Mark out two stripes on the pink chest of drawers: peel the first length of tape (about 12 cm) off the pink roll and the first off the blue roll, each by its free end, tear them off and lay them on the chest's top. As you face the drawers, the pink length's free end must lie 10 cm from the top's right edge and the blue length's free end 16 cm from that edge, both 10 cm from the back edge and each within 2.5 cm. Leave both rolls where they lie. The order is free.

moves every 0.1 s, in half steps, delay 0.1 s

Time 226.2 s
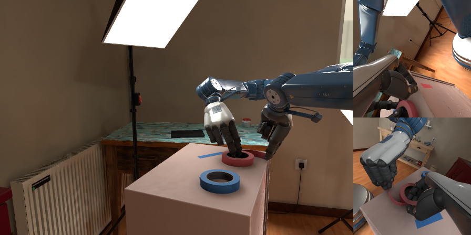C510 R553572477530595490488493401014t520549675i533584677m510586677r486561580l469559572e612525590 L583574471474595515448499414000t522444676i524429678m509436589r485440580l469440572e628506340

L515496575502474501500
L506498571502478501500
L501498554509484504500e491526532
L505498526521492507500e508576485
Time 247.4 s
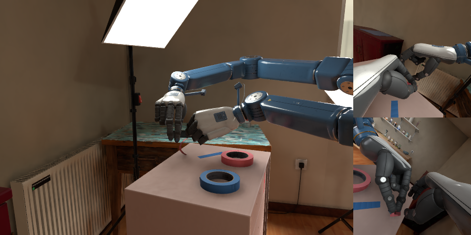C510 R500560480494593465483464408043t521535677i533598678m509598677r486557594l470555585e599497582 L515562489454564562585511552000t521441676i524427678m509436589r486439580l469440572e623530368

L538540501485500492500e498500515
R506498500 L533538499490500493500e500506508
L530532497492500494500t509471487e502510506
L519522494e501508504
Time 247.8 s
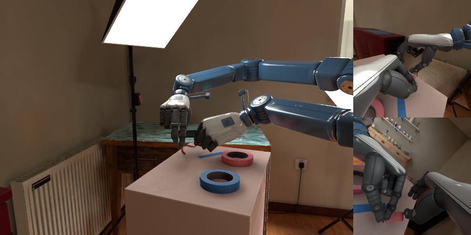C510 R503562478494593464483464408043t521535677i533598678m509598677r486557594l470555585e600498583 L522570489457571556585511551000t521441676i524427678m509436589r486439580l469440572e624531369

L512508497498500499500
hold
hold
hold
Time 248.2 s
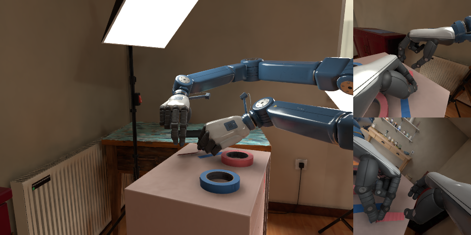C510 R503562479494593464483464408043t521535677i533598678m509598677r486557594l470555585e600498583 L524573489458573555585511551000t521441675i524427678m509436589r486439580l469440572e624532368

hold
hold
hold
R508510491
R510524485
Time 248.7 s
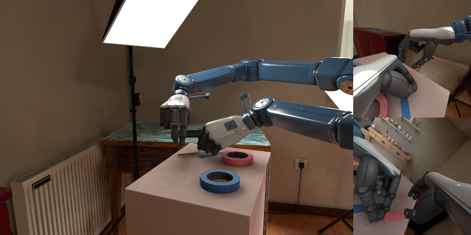C510 R503562478494593464483464408043t521535677i533598678m509598677r486557594l470555585e600497583 L524573489458573554585511551000t521441675i524427678m509436589r486439580l469440572e624532368

R510532485
R505526494
R504518501
R504512501
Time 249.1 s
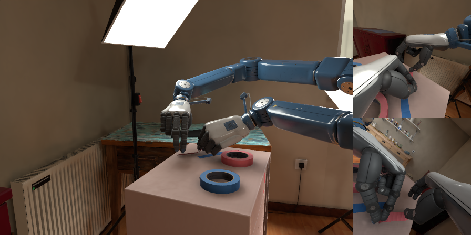C510 R503569476494593465483464408043t521535677i533598678m509598677r486557594l470555585e599497582 L524573489458573554585511551000t521441675i524427678m509436589r486439580l469440572e624532368

R504508499
R504512499 L502498499
R504514499
R504514499t499498500
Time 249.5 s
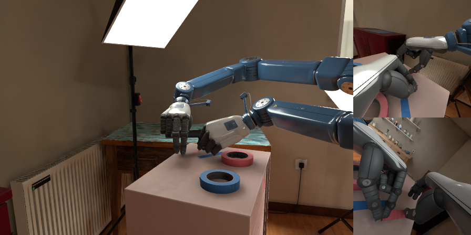C510 R503570476494593465483464408041t522536676i533598678m509598677r486557594l470555585e598497581 L524572489458573555585511551000t522441676i524427678m509436589r486439580l469440572e624532368

L502498501
hold
Rt498496501
hold
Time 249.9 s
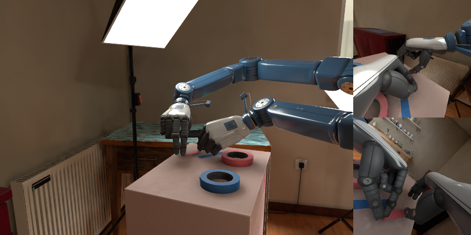C510 R503571476494594465483465408040t522537676i533598678m509598677r486557594l470555585e598497581 L524572489458572555585511551000t522441676i524427678m509436589r486439580l469440572e624532368

R506508498t498495501
Lt504485495i503515494
R504506499t498494501 Lt500501500i500501500
Rt498494501 L504496501i500499500
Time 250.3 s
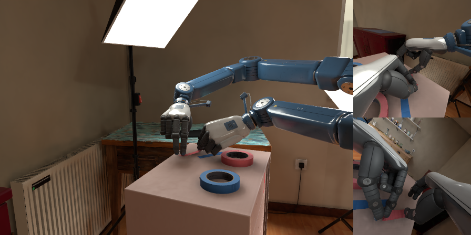C510 R503571476494594465483465408041t522537676i533598678m509598677r486557594l470555585e598497581 L524572489458572555585511551000t522442676i524426678m509436589r486439580l469440572e624532368

Lt500501500
Rt497494501 L507494502i500500499
R506502500 L507494502t501501500i500500499
Rt496493502 L509492504t501505500i499496499m500500501r500500501l500500501
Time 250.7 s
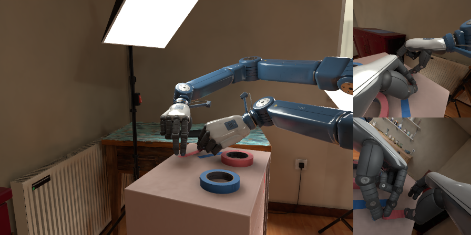C510 R503571476494593465483464408041t522536676i533598678m509598677r486557594l470555585e598497581 L525572489458573554585511551000t521443676i523423678m509436589r486439580l469440572e624532368

L509492502t501511500i499490499m500500503r500500504l500500504
L514484498t500516500i498485499m500502510r500501506l501503507
L519472488t499514501i498485500m500501506r500505507l501504508
R511504503 L526454474t499511501i499489501m500501510r500503508l501503506e498474471
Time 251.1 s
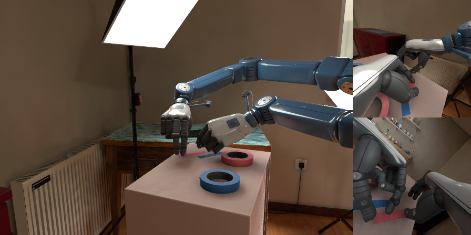C510 R503571476494593465483464408041t522536677i533598678m509598677r486557594l470555585e598497581 L527569489458573555585511551014t522458676i522409677m509438597r486441586l469443579e624531367

R525504507t497492500 L529440456t500508501i500493501m500500508r500502506l500500502
R539504514 L528432440t500504500r500499504l501500502
R549502517 L528434425r500500503l501500502e510468426
R551502517t502492501 L526434417e514464419
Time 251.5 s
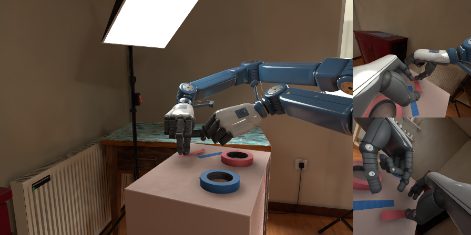C510 R509571478493593465483464408042t517535676i533598678m509598677r486557594l470555585e604503586 L533557478457572554585511552024t521465677i522402678m509438604r486443593l470444583e625525354

R551502517t504492501 L525434414m499500501l500500502e517468422
R553502516t505494501 L524436418e518454426
R553502516t505494501 L522442425e519426428
R553504516t505495501 L519450436e517432443
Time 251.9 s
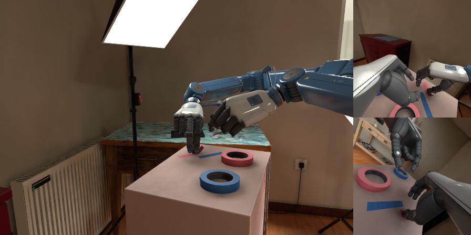C510 R518571481493593465483464408044t519533676i533598678m509598677r486557594l470555585e613516592 L537545462457572555585511552024t521465677i522402678m509438605r486443594l469444585e629515338

R550504515t504497501 L515462450e516460456
R541504511 L510476470
Rt504496501 L504488486
R509502502t503497501
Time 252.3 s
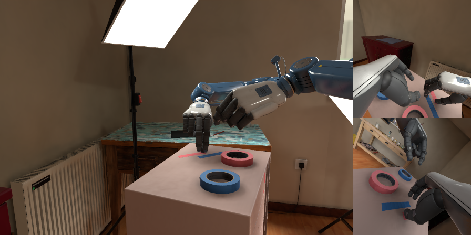C510 R525571483493593465483464408043t521534677i533598678m509598677r486557594l470555585e620523594 L539540455458573555585511551024t521465677i522402678m509438605r486443594l469444585e631509332

hold
hold
L504496499
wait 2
R506496498t502497501
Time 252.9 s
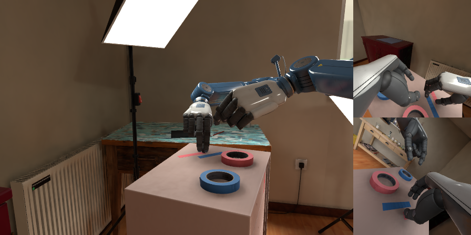C510 R525571483494593465483464408043t522535677i533598678m509598677r486557594l470555585e619522594 L539540455458573554585510551024t521465677i522402678m509438605r486443594l469444585e631509331

R506486498
R504470499
R498454499t499501500
R495438497t498503499
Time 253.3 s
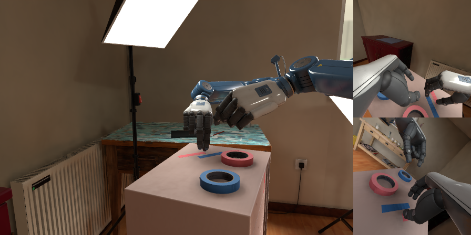C510 R524566483494593464483464408045t523532678i533598678m509598677r486557594l470555585e619522594 L539540455458573555585510551024t521465677i522402678m509438605r486443594l469444585e631509331

R494422500e482474495
R501414516e494484500
R511416545
R521426565
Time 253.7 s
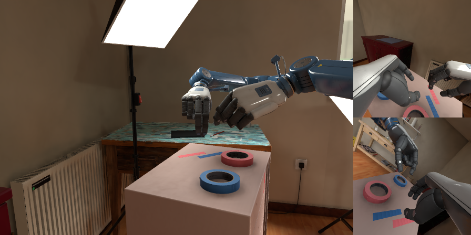C510 R524551487493593465483464408043t522535677i533598678m509598677r486557594l470555585e620522595 L539540454458573555585510551024t521465677i522402678m509438605r486443594l469444585e631509331

R524436568
R521448557
R516460541
R512476526
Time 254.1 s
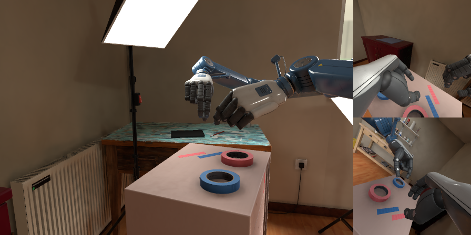C510 R527540499493593464483463409043t522535677i533598678m509598677r486557594l470555585e625528596 L539540455458573555585510551024t521465677i522402678m509438605r486443594l469444585e631509331

hold
hold
R504498499
hold
